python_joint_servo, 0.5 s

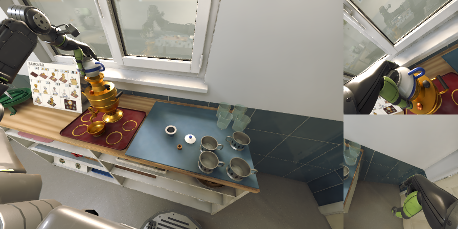R joints 125 93 -84 124 79 -105 52, 341 -440 303, -1 -1 -100, 88 -48 0, 38, tips 15 10 124, 15 84 125, 6 43 74, -10 40 66, -22 39 60. L joints 108 68 -78 68 80 -76 6, 550 531 326, 9 2 -100, -99 -13 -10, 96, tips 14 10 123, 20 -103 125, 4 -102 126, -13 -98 122, -28 -99 105. Torso joints 329. Base. Head 14 43. Camera 101 21 543, 71 18 -68, 25 -97 0
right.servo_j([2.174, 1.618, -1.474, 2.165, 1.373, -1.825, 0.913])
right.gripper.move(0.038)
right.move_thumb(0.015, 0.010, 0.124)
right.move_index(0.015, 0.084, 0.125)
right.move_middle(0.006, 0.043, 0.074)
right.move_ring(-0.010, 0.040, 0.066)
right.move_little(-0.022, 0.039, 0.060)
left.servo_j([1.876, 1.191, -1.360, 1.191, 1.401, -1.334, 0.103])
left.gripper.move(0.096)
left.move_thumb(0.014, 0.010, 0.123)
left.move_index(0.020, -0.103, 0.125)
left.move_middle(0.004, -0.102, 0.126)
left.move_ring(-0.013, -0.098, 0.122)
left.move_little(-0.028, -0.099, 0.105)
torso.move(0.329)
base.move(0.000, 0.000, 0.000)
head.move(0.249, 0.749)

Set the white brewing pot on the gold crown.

right.move_thumb(0.015, 0.011, 0.124)
right.move_index(0.015, 0.083, 0.125)
right.move_middle(0.006, 0.043, 0.075)
right.move_little(-0.021, 0.039, 0.060)
left.servo_j([1.864, 1.200, -1.362, 1.218, 1.387, -1.313, 0.134])
left.gripper.move(0.082)
left.move_thumb(0.013, -0.018, 0.126)
left.move_index(0.019, -0.089, 0.128)
left.move_middle(0.004, -0.090, 0.126)
left.move_ring(-0.012, -0.093, 0.123)
head.move(0.248, 0.749)
